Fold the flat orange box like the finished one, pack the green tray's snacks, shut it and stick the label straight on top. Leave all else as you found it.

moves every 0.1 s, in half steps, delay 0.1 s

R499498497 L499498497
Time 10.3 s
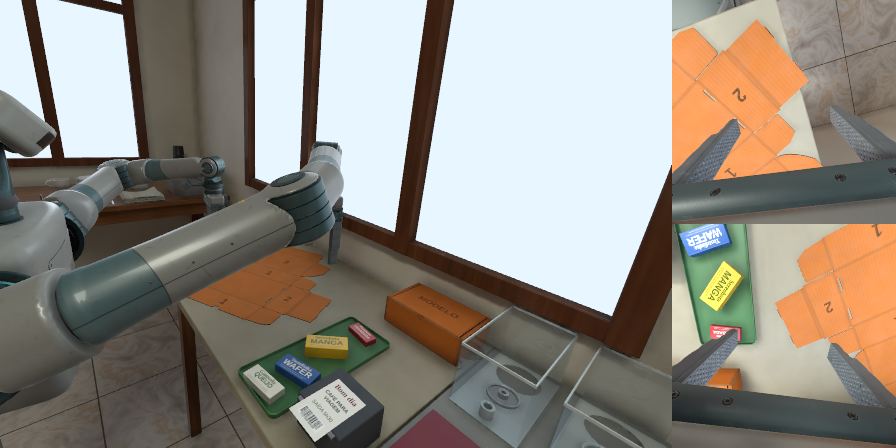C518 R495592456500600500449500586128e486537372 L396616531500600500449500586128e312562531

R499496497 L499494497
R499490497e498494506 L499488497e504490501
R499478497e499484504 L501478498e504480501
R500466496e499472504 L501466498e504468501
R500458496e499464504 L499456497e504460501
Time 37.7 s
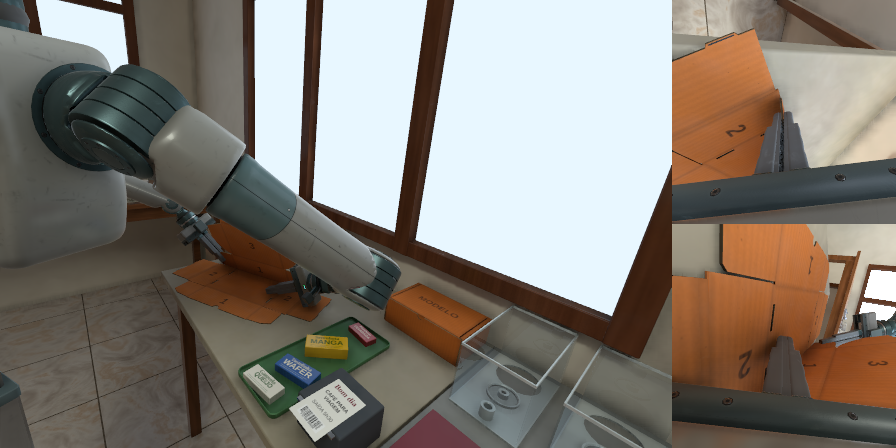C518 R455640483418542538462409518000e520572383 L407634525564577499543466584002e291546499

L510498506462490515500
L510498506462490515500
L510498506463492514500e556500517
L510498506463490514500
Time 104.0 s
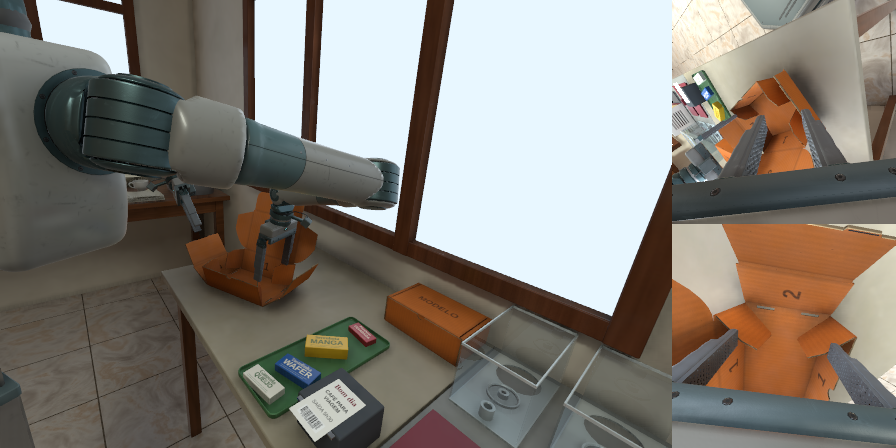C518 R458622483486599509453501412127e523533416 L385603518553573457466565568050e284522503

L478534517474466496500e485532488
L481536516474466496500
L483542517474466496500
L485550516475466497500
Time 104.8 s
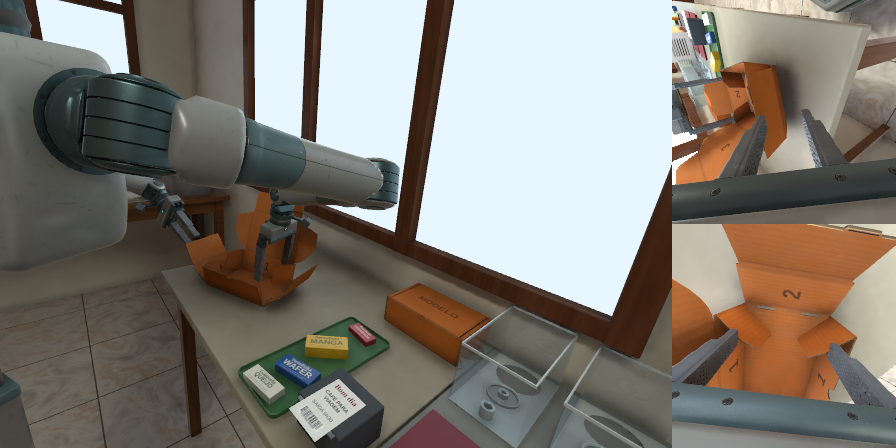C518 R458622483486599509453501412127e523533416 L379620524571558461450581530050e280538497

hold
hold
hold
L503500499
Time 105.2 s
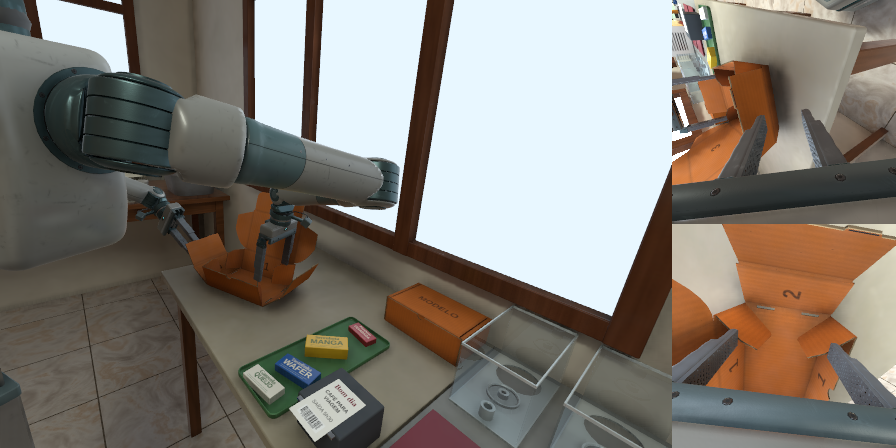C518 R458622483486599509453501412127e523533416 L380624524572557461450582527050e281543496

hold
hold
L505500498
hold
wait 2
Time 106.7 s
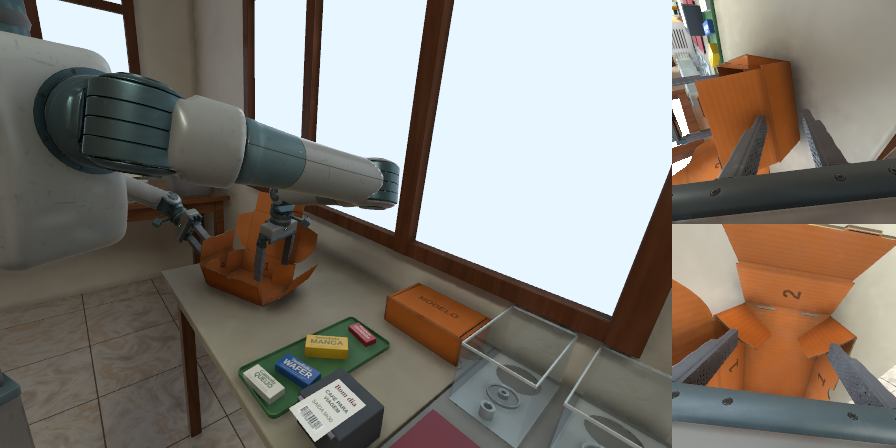C518 R458622483486599509453501412127e523533416 L402625512572557461450582527050e290546499

L573464461504500506500
L551476472
L527488485501500503500
hold
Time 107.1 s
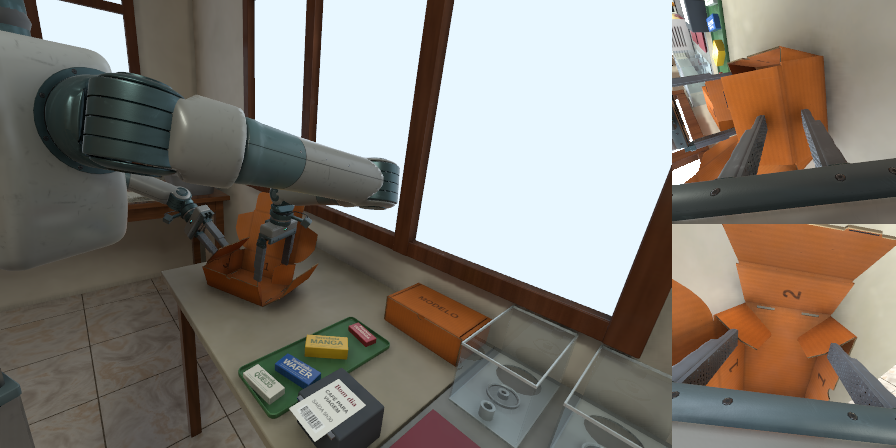C518 R458622483485599509453501412127e523533416 L413620506571560462448580529050e295542503

hold
hold
R505528493496502499468 L501500498
R503530493
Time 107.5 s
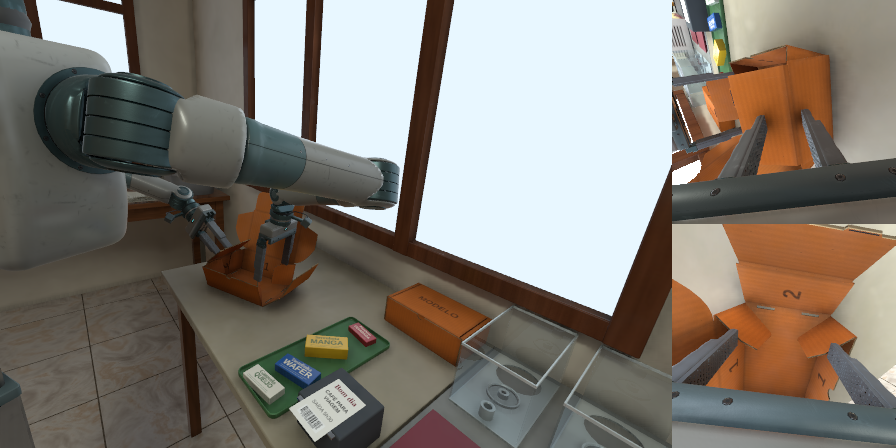C518 R458622483486599509453501412127e523533416 L414619505571560462447580529050e296542503

R502530494 L500498500
L503500499501500503500e508488507
L505508498508500514500e524464520
L508518495515500527500e547436533
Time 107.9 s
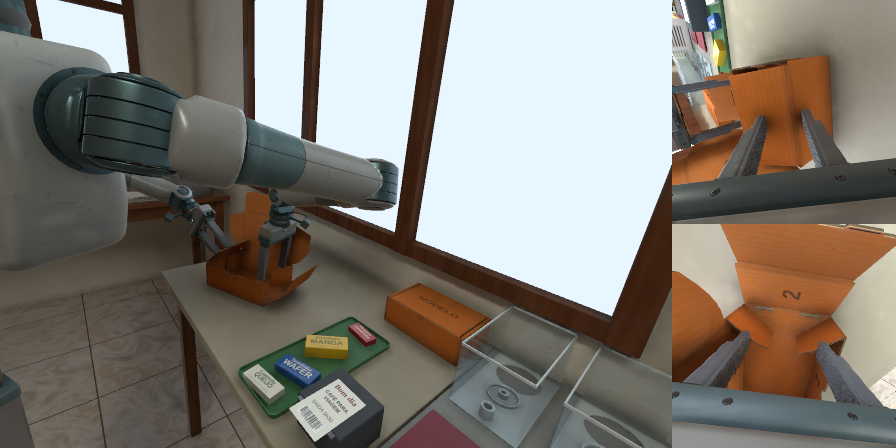C518 R457623483486599509453501412095e522534416 L414619505570561462447580529050e296541503

L511524494520500538500
L511526494521500540500
L508524495520500542500
L508524495520500542500e604414529
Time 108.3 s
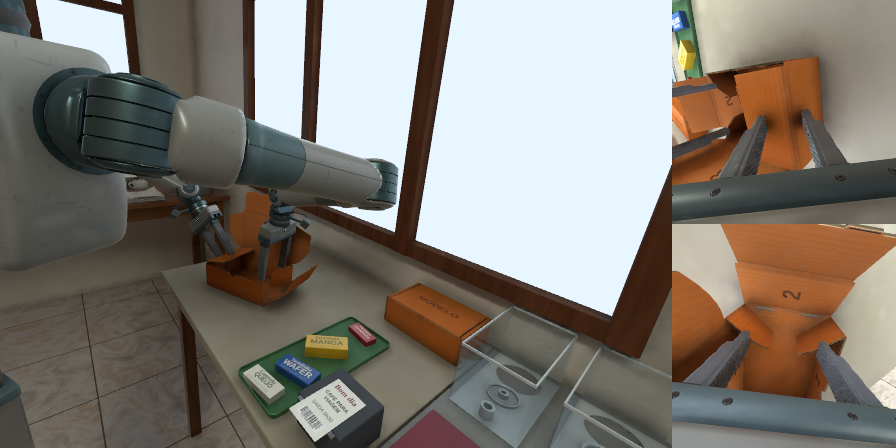C518 R457623483486599509453501412095e522534416 L415623505556577470432563537050e305528509

L508522497522500543500e605430521
L508524497522500543500e602450513
L505524498523500541500e602472507
L505526498521500540500e602484503
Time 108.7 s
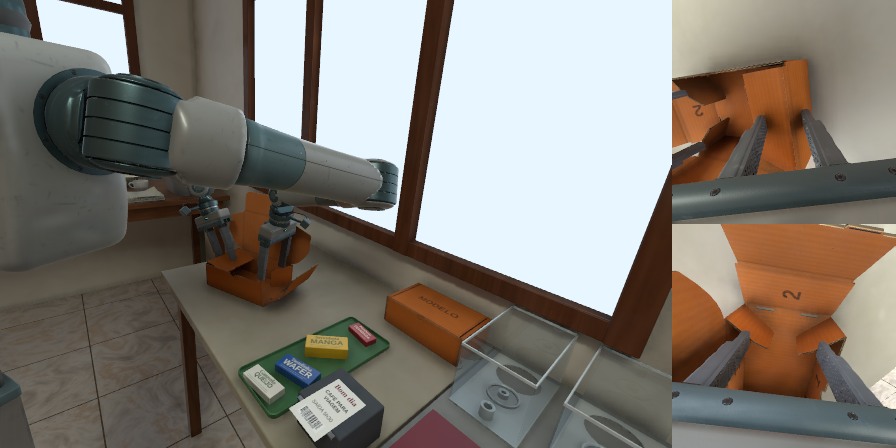C518 R457623483486599509453501412095e522534417 L416626504535592481419540543050e322515513

L505528498521500540500e595504498
L504528500523500541500e596516494
L503528503528500532500e580522492
L502528505533498521500e561532491
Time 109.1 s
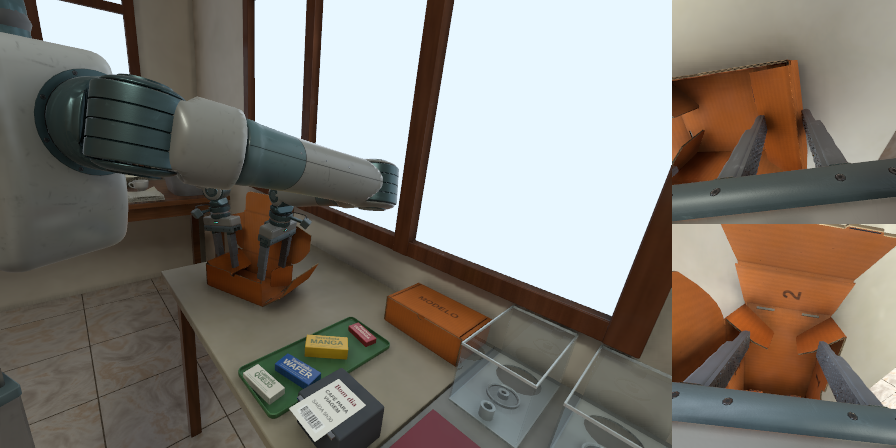C518 R457623483486599509453502412095e522534416 L417630504512599494413513547050e338513513

L502524511536498505500e521536495
L502518516540498492500e499538497
R503524493 L505512521541500483500
L506506524540500479500
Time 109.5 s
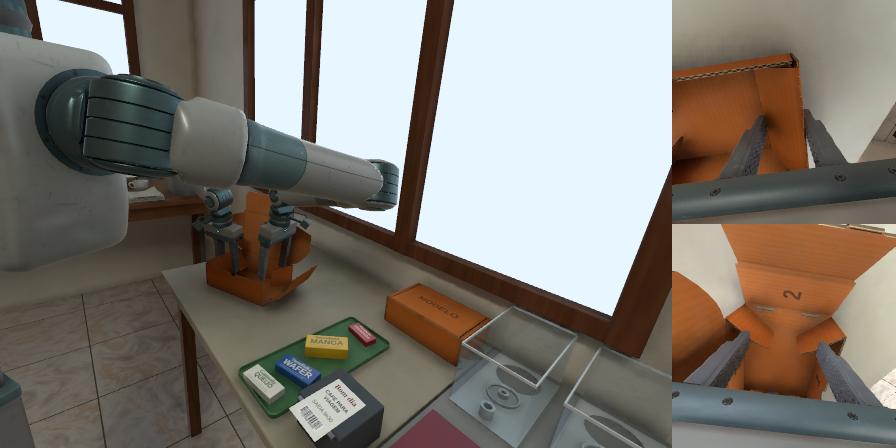C518 R457623483486599509453502412095e522534416 L417635506509598516412500547050e345518512

L507504526540500479500
L507502526541500477500
L509500527543500478500e485550494
L508496529543500478500
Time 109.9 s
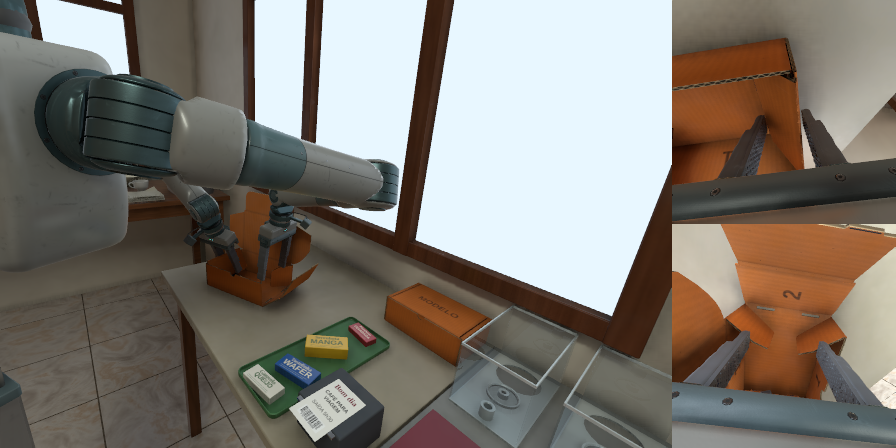C518 R457623483486599509453502412095e522534416 L418635510521590539412500547050e341525512

L509494531542500480500e479568488
L508494531540500479500e468580483
R503524493496500499500 L508494531540500479500
L507496526540500479500
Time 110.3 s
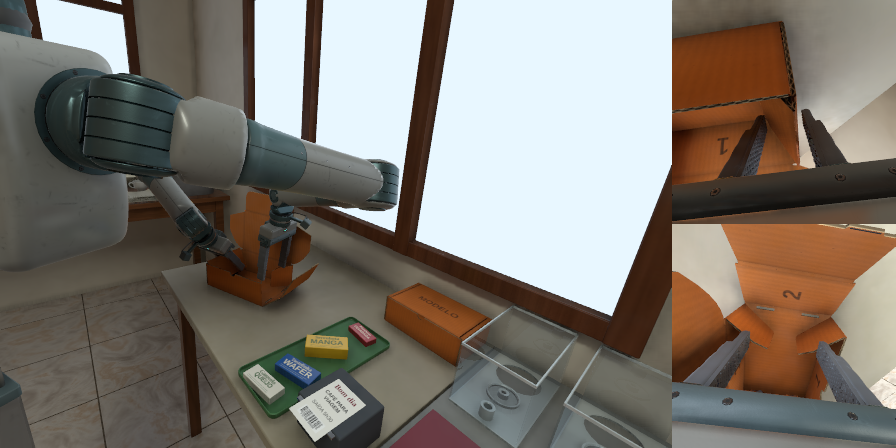C518 R457623483486599509453501412095e522534416 L420634516533572561412500547050e336539509

L504496519529500485500
hold
hold
L499502504
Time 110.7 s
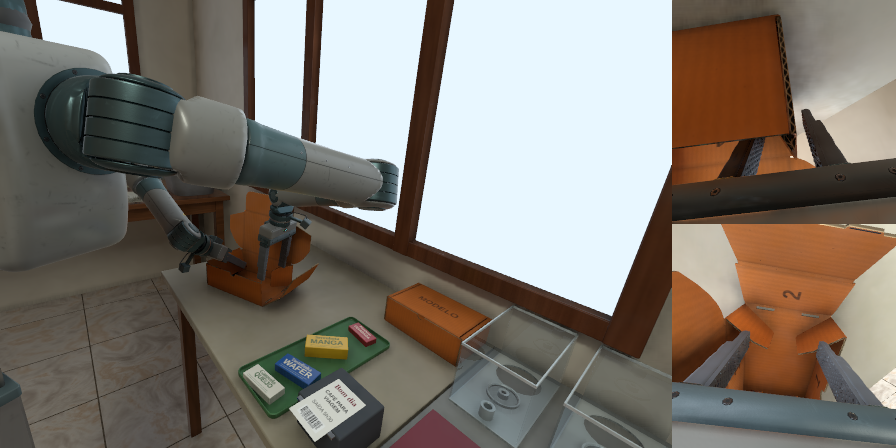C518 R457623483486599509453501412095e522534416 L421634518538562569412501547050e335545507

hold
L499502504501500503460
L495504507501500503460
L492508510501500503465
L495508507
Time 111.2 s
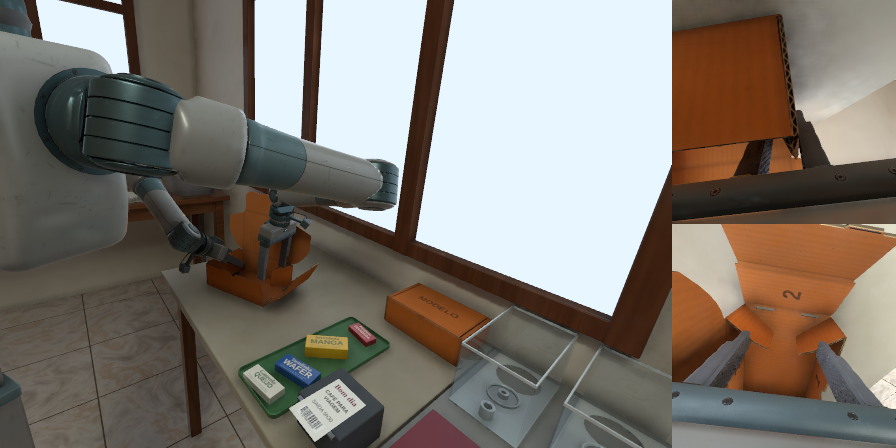C518 R458623483486599509453501412095e522534416 L420634518538561570412500548019e335545507

L500508504
L503508503499500502500
L503508503
L503508503499500502497
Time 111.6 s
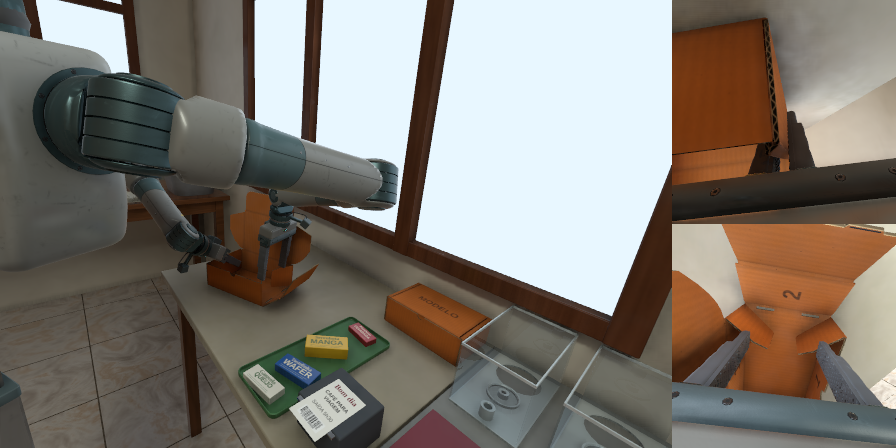C518 R458623483487599509453502412095e522534417 L419634519538561569412500548010e333545507

hold
hold
L504518501
L504528501e497526490
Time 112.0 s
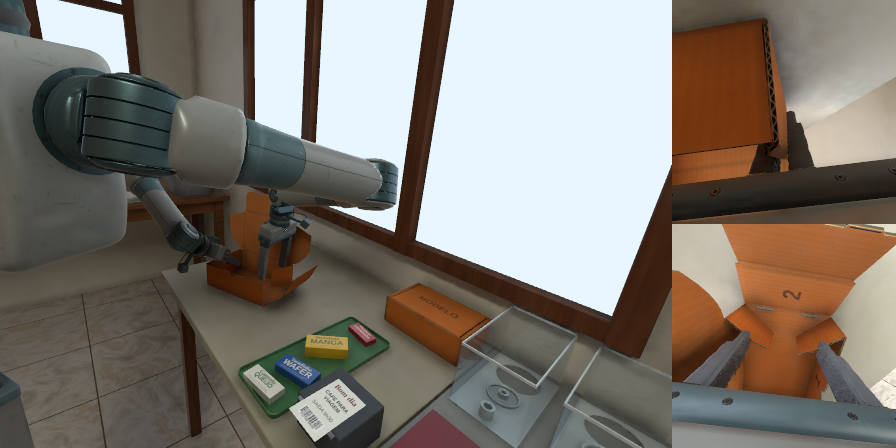C518 R458623483487599509453502412095e522534417 L419634519538561570412500548009e333545507

L505536504500500500500e492538486
L504542501e491544484
L504542501500500500500
L504542501500502500500
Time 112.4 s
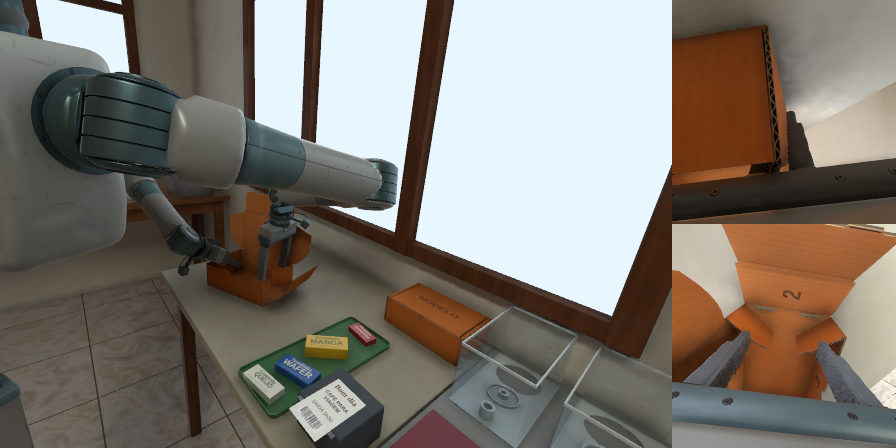C518 R458623483487599509453502412095e522534417 L419636519538560571412500548009e332549506

L504542501
L503542503
hold
L505534504506500496505
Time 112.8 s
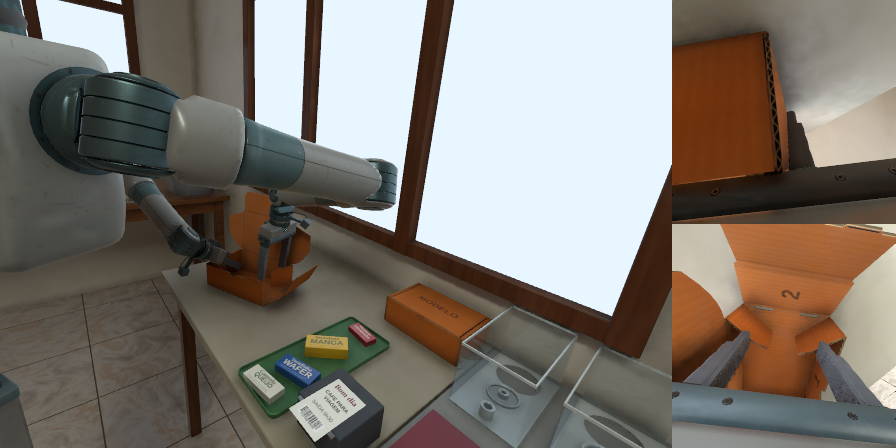C518 R457623482486599508453501412095e522534417 L419637519537562569412500548010e331550506

hold
hold
hold
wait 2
R523494485
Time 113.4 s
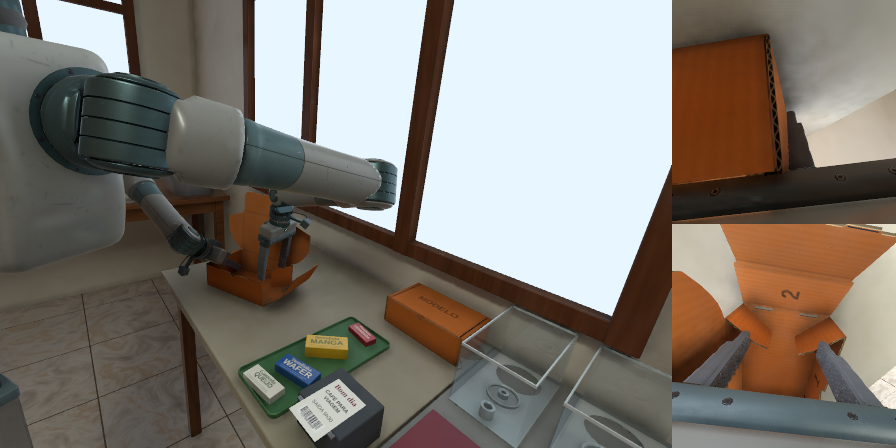C518 R457623482486599508453501412094e522534417 L419638519537563568412500548009e331550506

R542462475497502501500
R556432470496508505500
R551412474495516513500
R543422478491524518500
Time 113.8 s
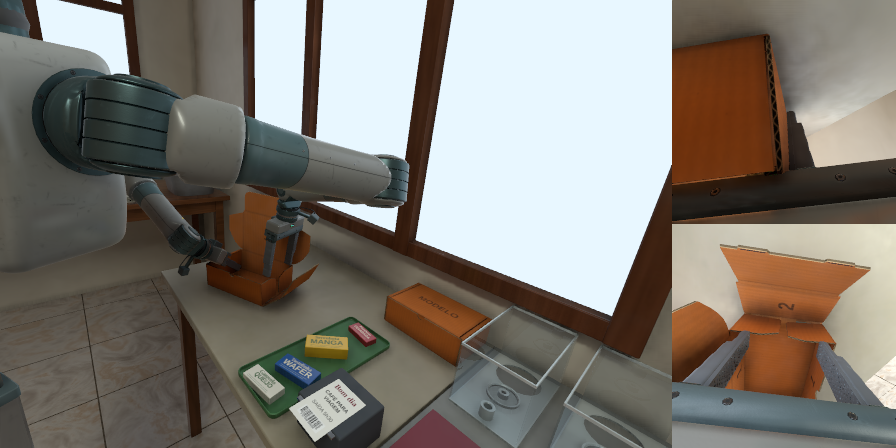C518 R465614478484598507449498414096e528529409 L419638519537563568412500548009e331550506

R540442479490532522500e536470445
R539460481489534524500e532484444
R539468481488536525500
R539472483488536525500
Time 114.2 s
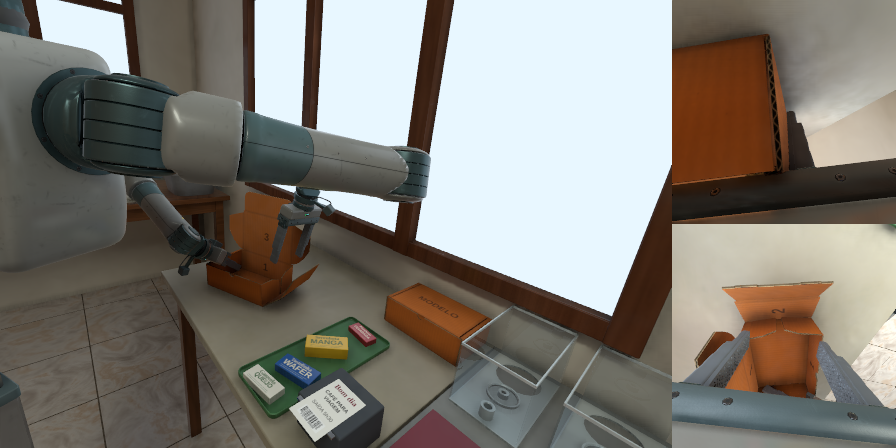C518 R471605474473596506436487424096e533525402 L419638519537563568412500548009e331550506

R537476482488536525500
R535484481486534525500
R535488481486534525500
R535492481488534525500
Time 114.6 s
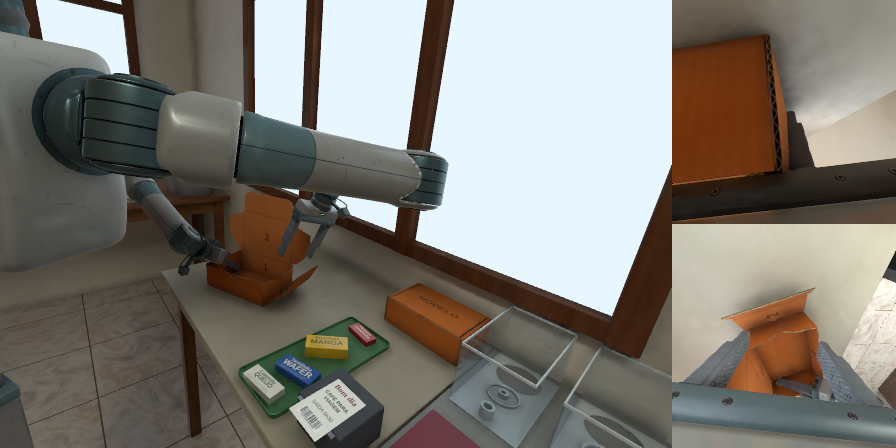C518 R478601470459591506424469443096e538526390 L419638519537564568412500548009e331549506

R537494482488536525500
R535498481488536525500
R536500484488536525500
R534502483488534525500
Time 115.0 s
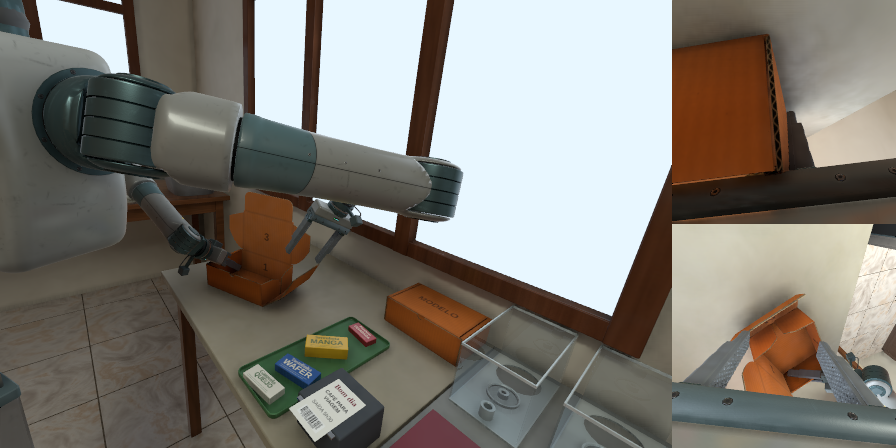C518 R484600467447584510420453463096e540528380 L419638519537564568412500548009e331549506

R534502483489534524500
R534500483489536524500e509504448
R536502484489536524500e508502452
R536504484486536525500
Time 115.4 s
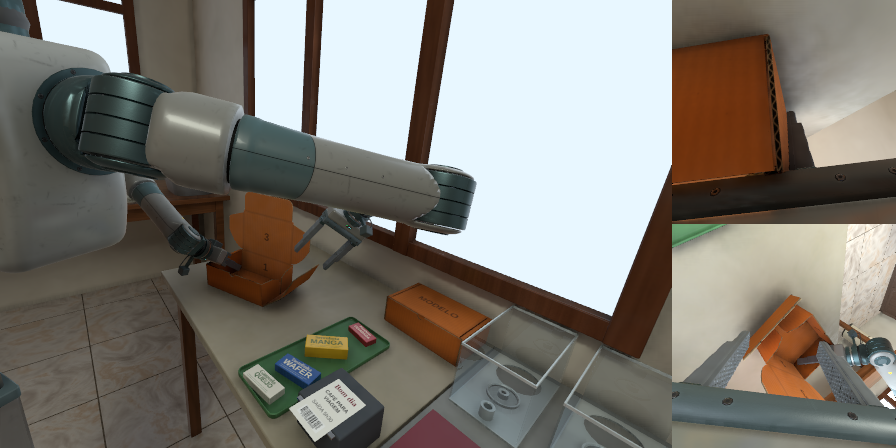C518 R489600464439577516421441481096e542530373 L419638519537564568412500548009e331549506

R534508485488536525500
R531512486488534525500
R528518487488534525500
R524526488488534525500
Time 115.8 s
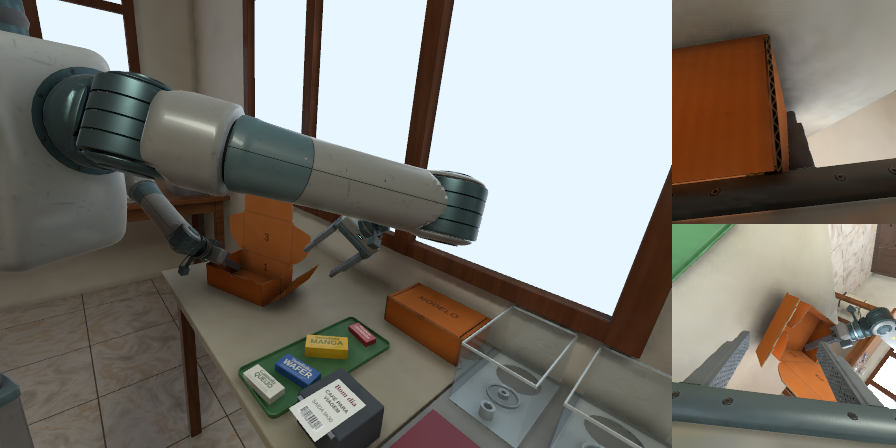C518 R495602461432569525429429502096e542531364 L419638519537564568412500548009e331549506

R521534491489536524500
R518540492489536524500
R517540494488534521500
R512530496492524516500
